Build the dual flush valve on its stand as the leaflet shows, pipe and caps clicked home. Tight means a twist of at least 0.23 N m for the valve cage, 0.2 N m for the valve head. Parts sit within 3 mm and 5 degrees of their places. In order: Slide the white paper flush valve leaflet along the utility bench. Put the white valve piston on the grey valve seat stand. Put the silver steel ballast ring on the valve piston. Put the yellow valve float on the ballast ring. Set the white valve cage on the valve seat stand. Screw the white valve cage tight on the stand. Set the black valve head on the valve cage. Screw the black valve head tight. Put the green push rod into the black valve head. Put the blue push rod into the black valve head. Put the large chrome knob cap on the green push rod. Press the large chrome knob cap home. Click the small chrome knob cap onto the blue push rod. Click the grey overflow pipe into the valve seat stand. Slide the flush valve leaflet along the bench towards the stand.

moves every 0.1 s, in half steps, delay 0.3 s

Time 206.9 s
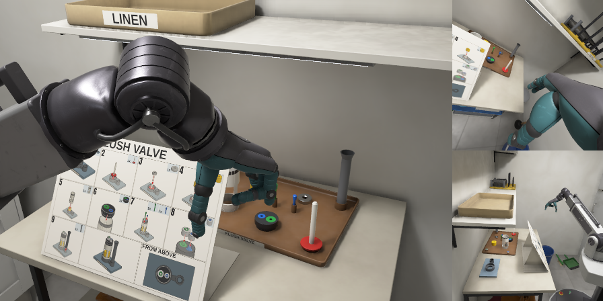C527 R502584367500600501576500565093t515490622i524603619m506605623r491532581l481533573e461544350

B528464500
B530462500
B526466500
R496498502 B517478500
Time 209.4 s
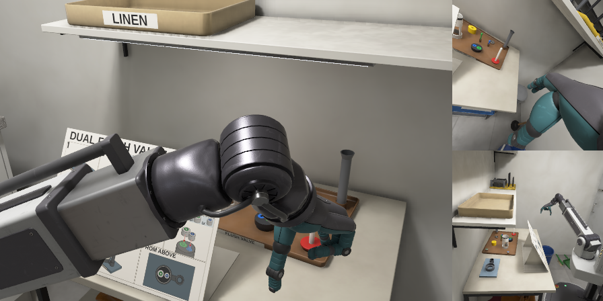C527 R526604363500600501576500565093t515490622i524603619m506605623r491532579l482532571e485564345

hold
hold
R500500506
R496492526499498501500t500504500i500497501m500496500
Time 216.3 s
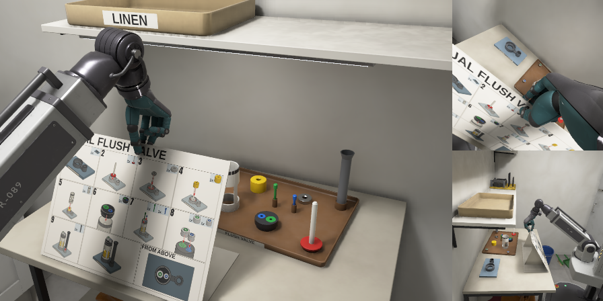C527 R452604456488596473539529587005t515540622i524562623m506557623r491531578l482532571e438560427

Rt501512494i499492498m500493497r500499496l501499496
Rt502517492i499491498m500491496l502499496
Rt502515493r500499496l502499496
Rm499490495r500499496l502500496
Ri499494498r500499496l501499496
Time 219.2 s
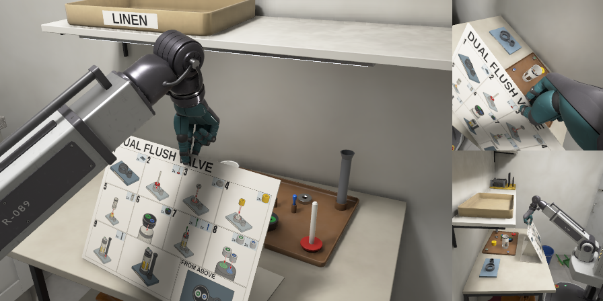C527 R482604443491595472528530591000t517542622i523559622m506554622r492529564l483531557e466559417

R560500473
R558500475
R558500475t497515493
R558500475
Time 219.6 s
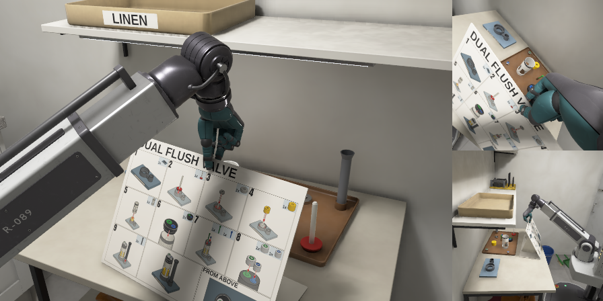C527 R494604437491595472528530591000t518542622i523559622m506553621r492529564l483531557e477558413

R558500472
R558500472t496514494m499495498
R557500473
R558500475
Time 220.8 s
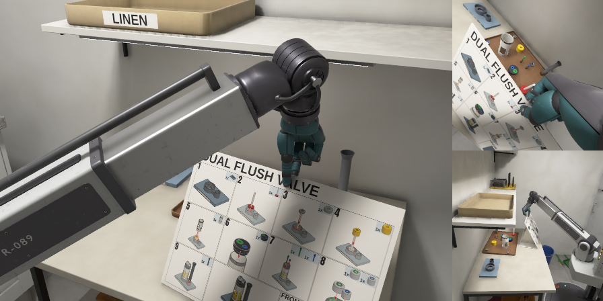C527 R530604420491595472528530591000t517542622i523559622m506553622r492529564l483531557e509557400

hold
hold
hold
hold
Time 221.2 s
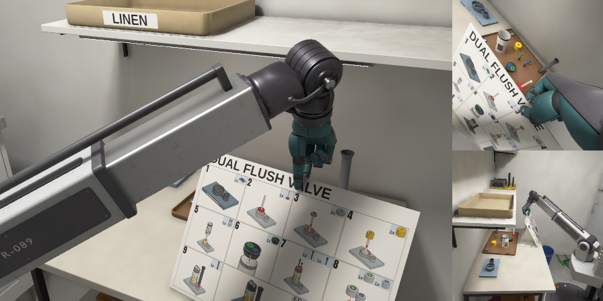C527 R532604419491595471528530591000t517542622i524558622m506553622r492529564l483531557e510557400

R499500501t494514493
hold
hold
hold
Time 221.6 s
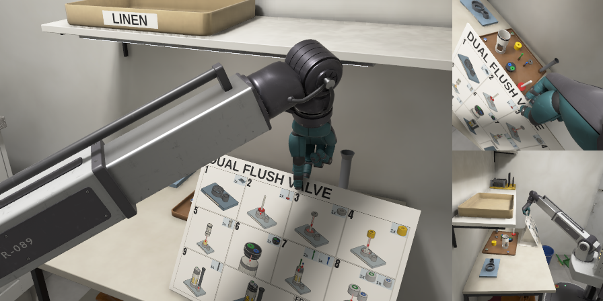C527 R532604419491595471528530591000t516542622i524558622m506553622r492529564l483531557e510557400

R517498494503500500500t497507497i499497499m500498499r500500499
R532498486503504500500t501500500i500501500m500499500r500500499
R543500480503506500500t500499500m500501500r499500500
R544500478503506497500r499500500
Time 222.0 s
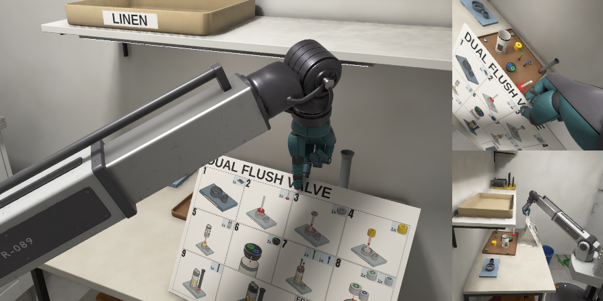C527 R532604419491595472528530591000t516542622i524558622m506553622r492529564l483531557e511557400

R544500481503506497500t499500499i500501500m500501499r500500499
R543500480503506500500t499499500m500502500r500500499
R537500483503506500500t499495499i500505500m500505500r500500501l500500501
R529500489t499490500i500507501m500509501r500500503l500500502
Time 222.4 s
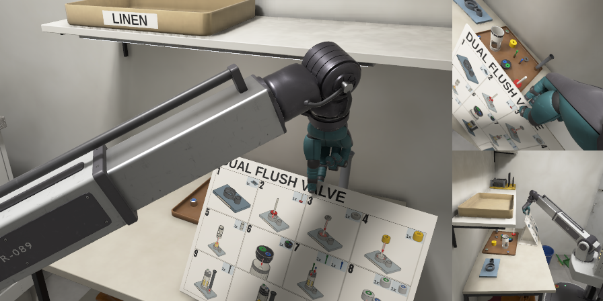C527 R540604416491596474532528591003t517539622i524560622m506555622r492529565l483531557e518556395

R517500494501502499500t498485500i500510501m500512501r499501509l499500508
Rt499487500i500511500m500513501l500500508
Rt500489500i500511500m500512500r499501506l500501509
Rt500493500i500508500m500509500r500501503l500501505
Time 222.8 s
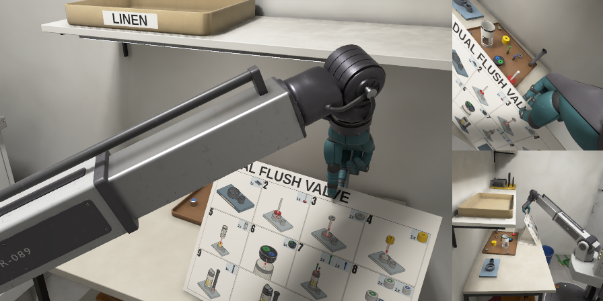C527 R547604412490597476535526590016t516533622i524565623m506561622r492529567l483531558e523556392

Ri500504500r500501503l500502504
Ri500501500r500501503l500501502
Rl500501502
Rl500500502
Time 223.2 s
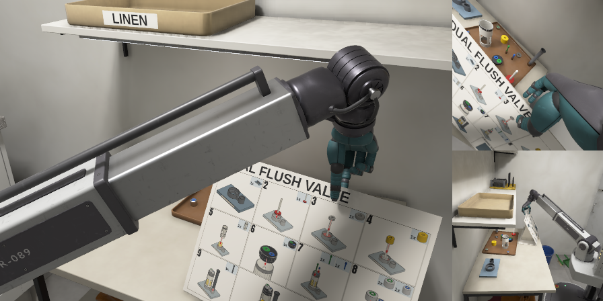C527 R547604412490597476536526590042t515520622i524577623m506575623r492530575l482531567e523556392

hold
Rl500500502
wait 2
R497500494500506500500t500503500i500495500m500496500
R494500489500512500500t500505500i500493500m500495500
R494500492500510500500i500493500m500495500
Rt500504500i500492500m500495500
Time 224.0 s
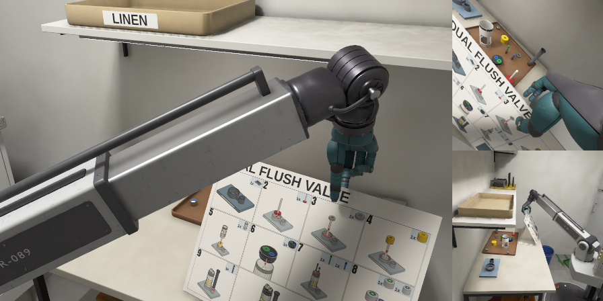C527 R547604412490597476536526590044t515518622i524577623m506577623r491531579l482532570e523556392

Rt500504500i500493500m500495500
Rt500504500i500492499m500495500
Rt500504500i500493499m500495500
Rt500504500i500494499m500495500
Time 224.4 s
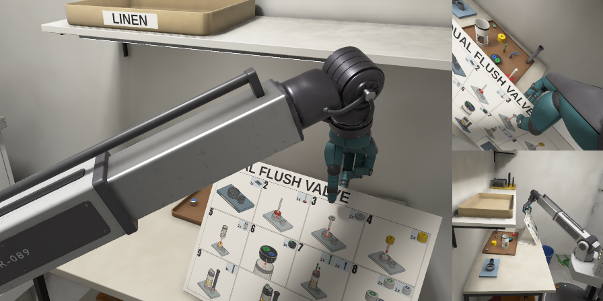C527 R546604411489597477541526588031t515523622i524568623m506570623r491531579l482532570e521557391

Rt500504500i500501500m500495500
Rt500505500m501495500
Rt500505500m501495500
Rt500505500m500495500
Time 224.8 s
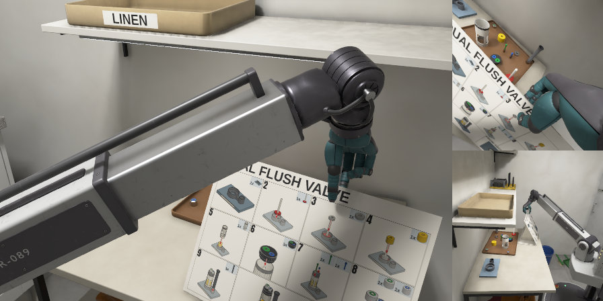C527 R546604411489597477541526588019t515528622i524561623m506564623r491531579l482532570e521557391

Rt500505500m500495500
Rt500505500m500495500
Rt500504500m500495500
Rt500504500m500500499
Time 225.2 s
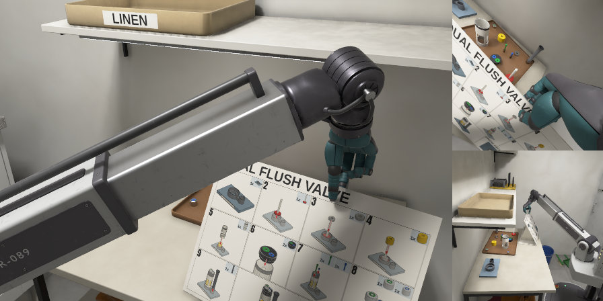C527 R546604411489597477541526588012t515534622i524563623m506558623r491531579l482532570e521557391

Rt500504500
Rt500505500
Rt500502499i499497500m500498500
Rt501508496i499494499m499494498r500499497l501500498
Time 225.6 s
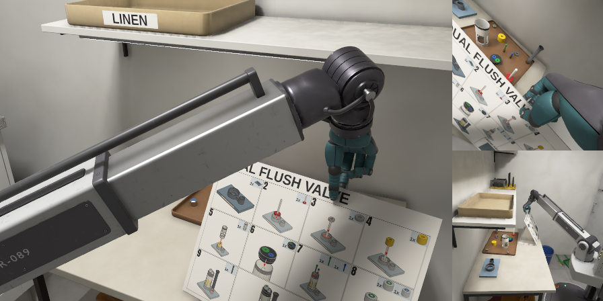C527 R546604411489597477541526588006t515539622i524563623m507555623r491531579l482532570e521557391

R501500501t501509496i499494499r500499496l501499496
Rr500499496l502499496
Rt501509496i500497499m500494497r500499496l502499496
Rt501511496i499496499m500493497r500499496l502500496
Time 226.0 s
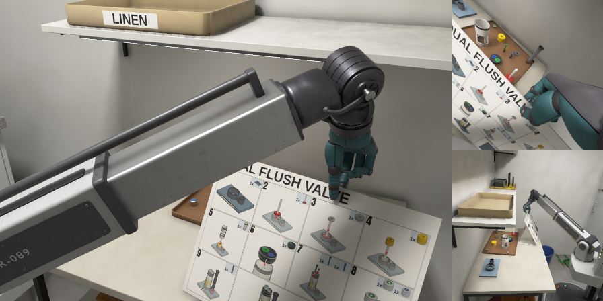C527 R546604411489597477541526588001t516541621i523559622m506555623r492531577l482532568e521557391

R504500498t501511495m500492497r500499496l501499496
R518500492i499496499m499492497r500499496l501499496
R533500484r500499496l500499496
R544500481500498500500t500511495i500495499m499492496r500499496
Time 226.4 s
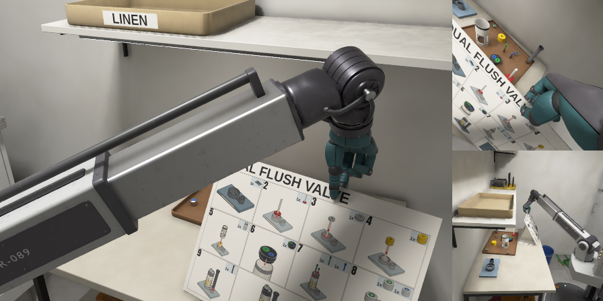C527 R547604410489597477541526588000t516542621i523559622m507555623r492529573l484531563e522556391

R547500481t500512495r500499496
R543500482500498500500r500499496l500501499
R535500486t500509496i499496499m499494497r500500497
R518500492t500503499i500499500m499498499r500501500l500500501
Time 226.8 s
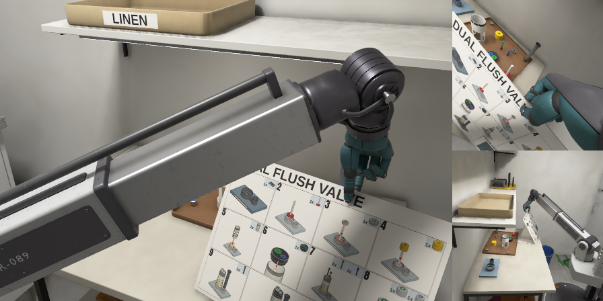C527 R555604407489597477540526588000t516542621i523558622m507554623r492528569l484530559e529556388

R508500497t499500500i500501500m500501500r500501502
Rt500499500r500500502l500499501
Ri500501501m500501500
Rt500499500i500501501m500501500
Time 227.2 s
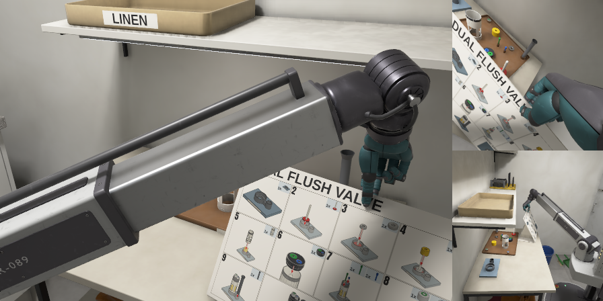C527 R559604405489597477539526588001t516541622i523559622m506554623r492529568l483530559e534556386

Rt500497500i500504501m500503500
Rt499493500i500508501m500508500r500501503l500501504
Rt499489500i500511500m500511500r499502506l500501507
Rt499487500i500511500m500513500r499502507l499502509
Rt500487500i500510499m500512499r499502505
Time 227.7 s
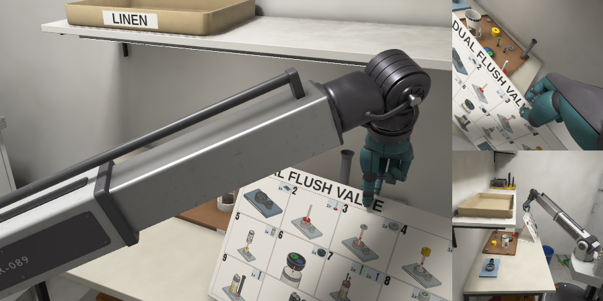C527 R559603405489597477539526588012t516536622i524565623m507561623r492529571l483530561e534556386

Rt500489500i500509499m500511500
Ri500505500r500501501l500501502
Rt500496500m500503500l500501502
Ri500499500l500501502
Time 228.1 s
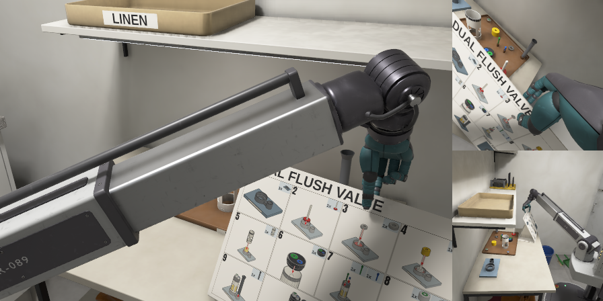C527 R559603405489597477539526588038t515522622i524577623m507574623r491531577l482531568e534556386

Ri500498500l500501502
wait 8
R505486507500504500500
R509472514500508500500
R511464518500512500500
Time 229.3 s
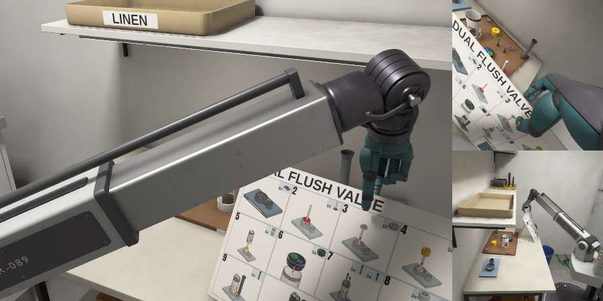C527 R559603405489597477539526588044t515518622i524577623m507577623r491532578l482532570e534556386

R511462518500512500500
R509466514500510500500
R506474505
R501488501
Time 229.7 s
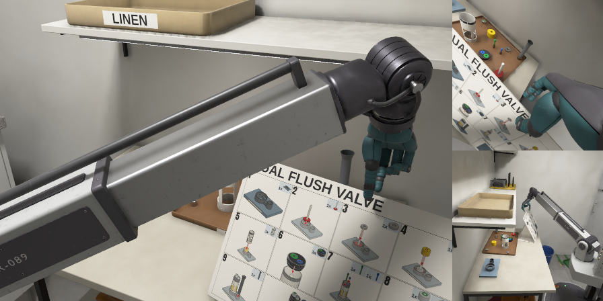C527 R561598407488597477545526586044t515518622i524577623m507577623r491532578l482532570e535550389

hold
hold
R501500501
hold
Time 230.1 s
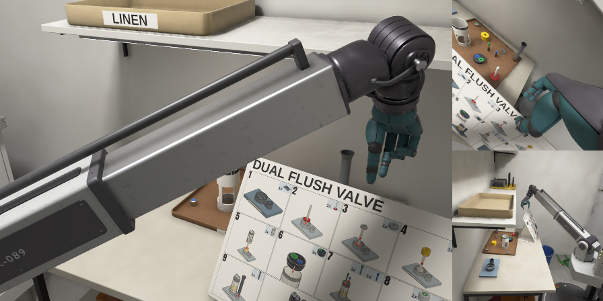C527 R562593408487597478548526584044t515518622i524577623m507577623r491532578l482532570e536547390

Rt500497501i500504500m499497499
Rt499488502i497513499m498488496
Rt500479501i495521497m499471482
Rt500476500i494522496m500468473
Rt501482498i498515496m499476474
Rm500487482
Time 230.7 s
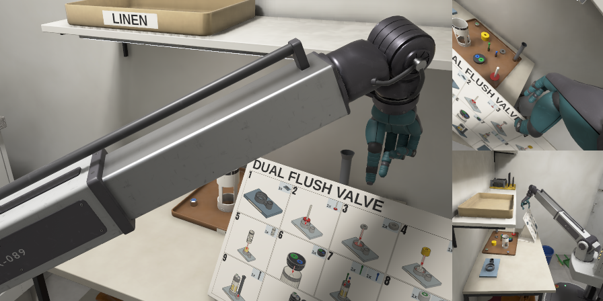C527 R562593409487597478548526584053t515508624i521589622m507563617r491532578l482532570e536547390

Ri497502499
Rt500499500m501496494
R500500503500502500500t499503500i497498500
R496498507504516501500t500507500i499495501
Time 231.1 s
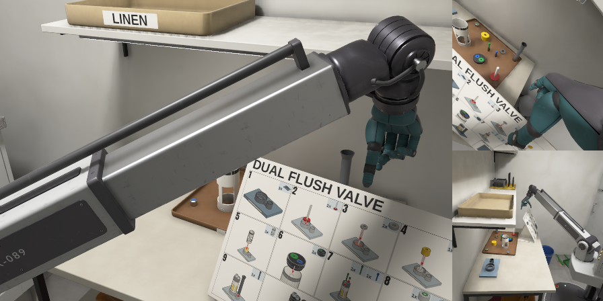C527 R562593409487597478548526584066t515490622i518604619m506538591r491532578l482532570e536547390

R491496516510532501500t500510500i500493502m500500499
R486494525516548501500t500510500i500492502
R483494531518558501500t500511500
R480494533523566499500t500511500i500495501
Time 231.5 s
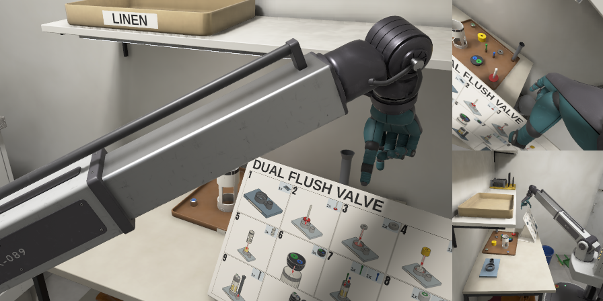C527 R561593410484597483557523579056t515496622i516599620m506536587r491532578l482532570e533547390

R478496536522568496500t500511500i500496501
R476500535522568496500t500508500i500496501
R476502535521566495500t500506500i500494501
R476508535521566492500t500504500i499492501
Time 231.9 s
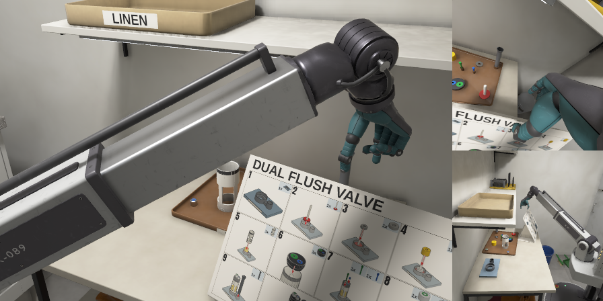C527 R556592418482598506587513548040t515509622i516592621m506536587r491532578l482532570e521549393

R476516538519566491500t500503500i500490501
R482530546518564489500t500503500i500489501
R496542558515558489500t500504500i500488500
R517548570510540492500t500505500i500490500
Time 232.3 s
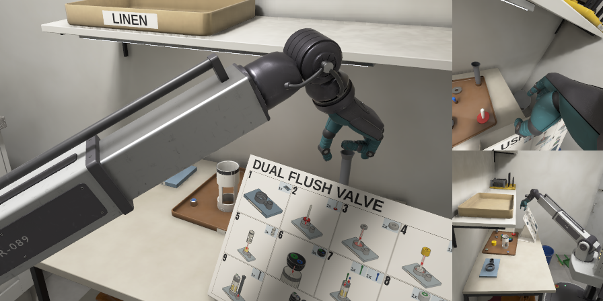C527 R552593426494596526600505504029t515516622i515583623m506536587r491532578l482532570e505554401

R534554582504526496500t500506500
R524558581501532499500t500506500i500495500
R502562578500550500500t500506500
R482558567499562499500t500503500
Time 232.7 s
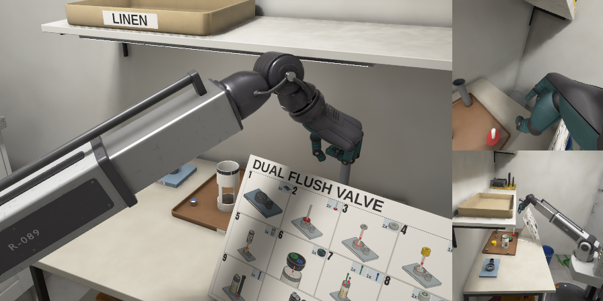C527 R555604442510594532595500470016t515522622i516570623m506536587r491532578l482532570e501565417

R470554557499568499500t500501499i500497499
R462546539500570500500t500502500i499500500
R460542526501572501500
R457532509500572503500i500501500
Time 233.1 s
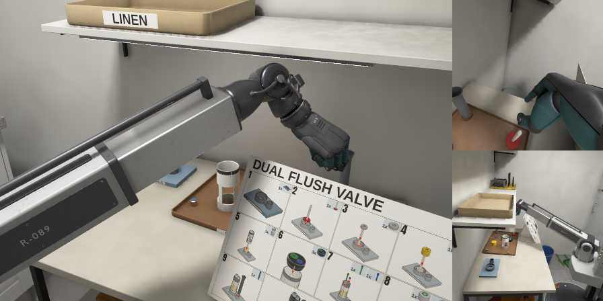C527 R552615454522594526577499437011t515526622i515567623m506536587r491532578l482532570e498575442

R455528496500570503500
R455520487500566503500
R460516482500558503500
R471512484499544504500
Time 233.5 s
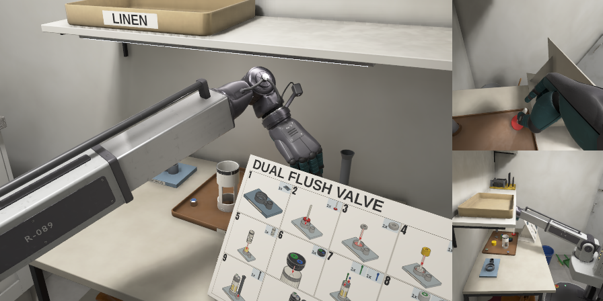C527 R543622456532594512536500407009t515528622i515567623m506536587r491532578l482532570e496581459

R481508488499530504500
R491504495500516503500
hold
R501500499
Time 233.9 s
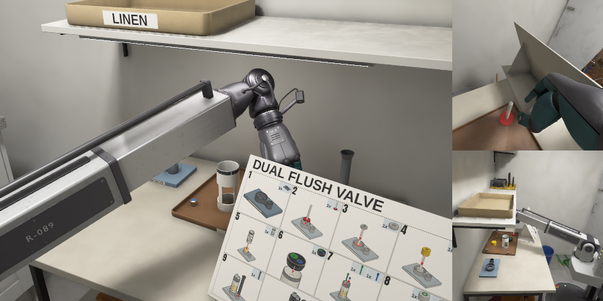C527 R536625453533594501503500400009t515528622i515567623m506536587r491532578l482532570e498583464

hold
hold
hold
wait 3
R501500499
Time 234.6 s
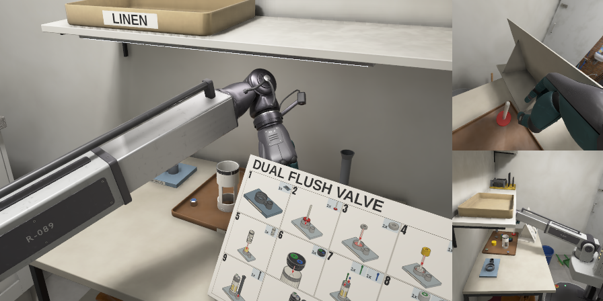C527 R536625453533595500501500400009t515528622i515567623m506536587r491532578l482532570e498583464

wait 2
R501500499
hold
R504502498
R518510495
R534520493
R543528491
R545532492
R532534494
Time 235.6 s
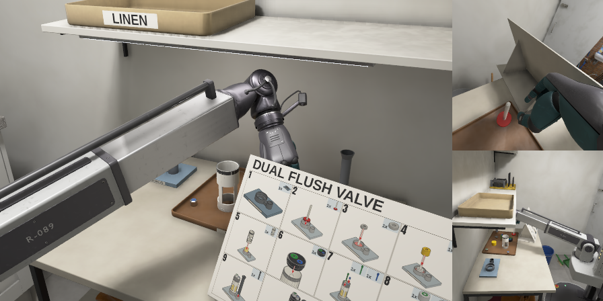C527 R538627452533595500501500400009t515528622i515567623m506536587r491532578l482532570e501585463

R518534495t500502500i500502501
R507530498t500505500i500499500
R503526500t500505500i500498500
R500514500t499505500i500496500
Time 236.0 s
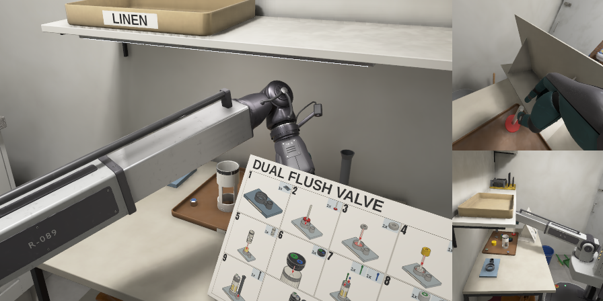C527 R546633451532595500501500400009t515528622i515567623m506536587r491532578l482532570e507591462

R500506500t499505500
Rt500504500i501496500
Rt500504500i501495499
Rt500504500
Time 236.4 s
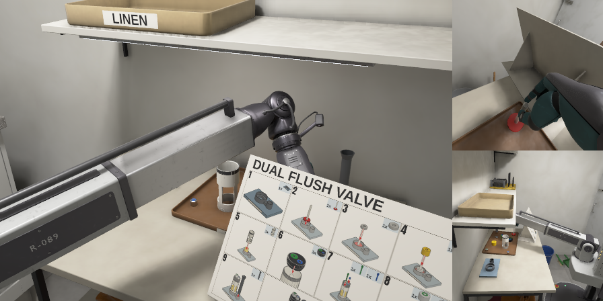C527 R546638451533595500501500400003t515533622i515565623m506536587r491532578l482532570e507594462

Rt500504500i500496500
Rt501503498i500499500
Rt501507497i501494499m500499497r500499497l501499498
Rt501511495i501489497m500498496r500499496l501499496
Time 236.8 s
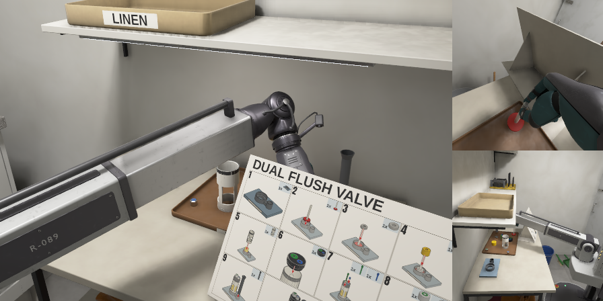C527 R546638451533595500501500400000t515537623i516562622m506536587r491532578l482532570e507594462

Rm500498496r500499496l502499496
Rt501512496i502488497m500498496r500499496l502500496
Rm500498496r500499496l502500496
R500496500m500498496r500499496l501499496
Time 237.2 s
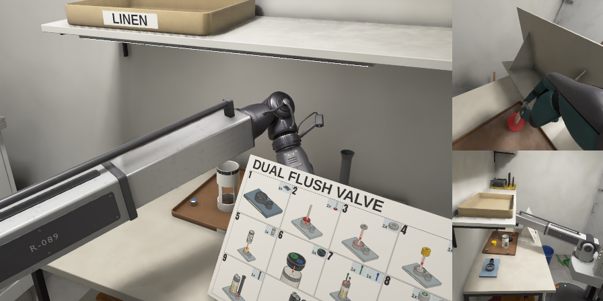C527 R546638451533595500501500400000t515538622i516560622m506535584r491531576l482531567e507594462

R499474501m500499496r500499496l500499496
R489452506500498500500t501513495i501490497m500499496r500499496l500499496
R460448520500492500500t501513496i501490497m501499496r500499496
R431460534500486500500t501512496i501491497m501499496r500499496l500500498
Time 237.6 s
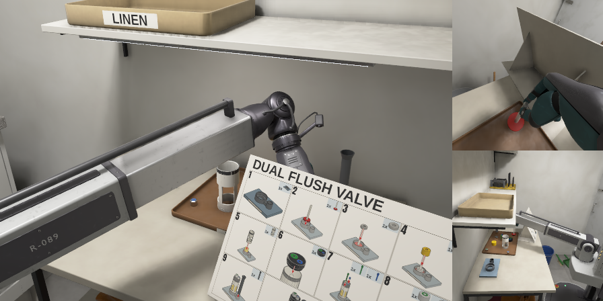C527 R546637451533595500501500400000t515538622i517559622m506533580r492530572l484531562e507592462

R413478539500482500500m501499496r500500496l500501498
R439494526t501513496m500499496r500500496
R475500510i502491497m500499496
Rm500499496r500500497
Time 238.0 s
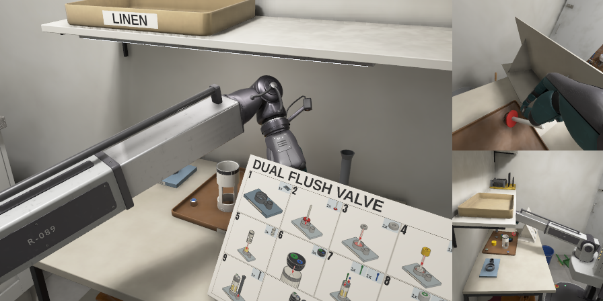C527 R536628456533594503508500400000t516543621i517553620m507534578r492528567l483530558e493585465

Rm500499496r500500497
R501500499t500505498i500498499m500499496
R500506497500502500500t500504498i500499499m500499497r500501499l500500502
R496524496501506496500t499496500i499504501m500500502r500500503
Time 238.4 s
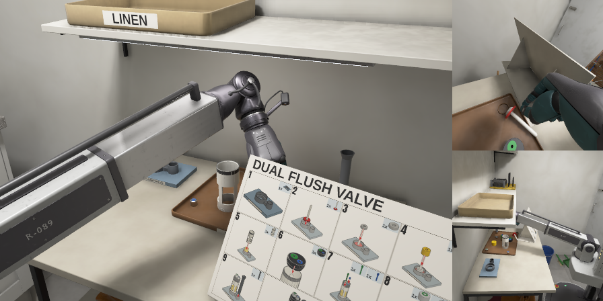C527 R530627458533594504512500401000t516543622i518553620m506534575r492528565l483531556e490585466

R493548493500512492500t499486501i498511502m500501506r500501506l500500507
R487572488499516489500t499482500i498515502m500502511r499502512l500501512
R485584487501520487500t500485500m500503509
R485582487501520487500m500502507
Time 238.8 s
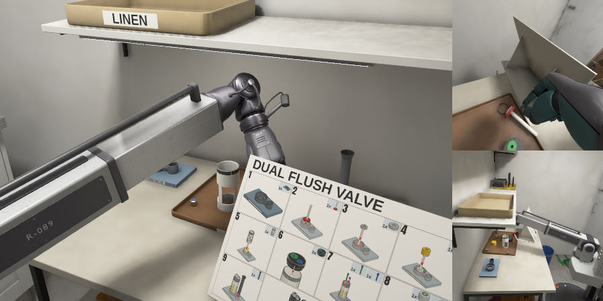C527 R529631458535594503509500400000t516542622i517557621m506534574r492529566l483531558e489590466

R488570489499518489500t500497500i499502500m500501503r500501502l500500504
R491550492501512493500m500500502l500501502
R494532495501508496500l500501502
R497514497m500500501
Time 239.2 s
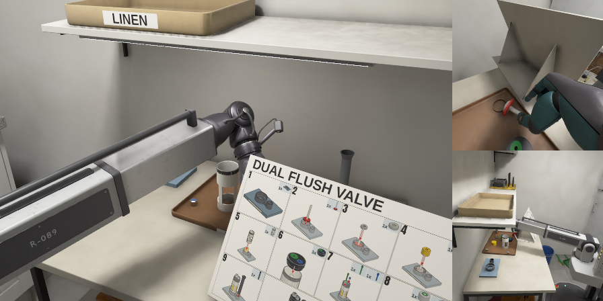C527 R527647455543590497495500400013t515525622i516570623m506536585r491531577l482532568e486606466

hold
Rl500500501
R501500499
hold
